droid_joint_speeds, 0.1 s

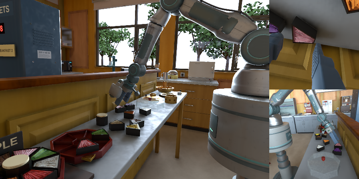R joints 14 51 104 6 -9 -4, 682 -162 69, 53 -15 -84, 27 96 0, 65. Torso joints 255. Base. Camera 264 743 309, 32 -93 -15, -94 -33 3

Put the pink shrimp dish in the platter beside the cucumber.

[-0.02, 0.21, -0.22, 0.08, 0.00, -0.06, 0.28, 0.000, 0.000, 0.000, 0.00]
